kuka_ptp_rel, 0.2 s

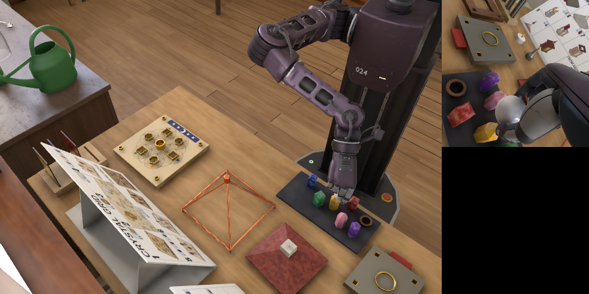R joints 103 14 -111 107 58 -57 81, 485 92 98, 1 1 -100, 89 45 1, 22, tips 13 15 105, 12 62 105, 5 37 55, -8 33 49, -18 33 44. Torso joints 572. Base. Camera 1073 186 881, -52 -42 -75, -59 81 -5

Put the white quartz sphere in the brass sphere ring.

PTP_REL {A1 0.27, A2 7.54, A3 -1.03, A4 3.66, A5 -1.03, A6 -0.68, A7 0.07}
GRIP(7.3)
SET_middle({middle_x 0.0, middle_y 0.5, middle_z -1.5})
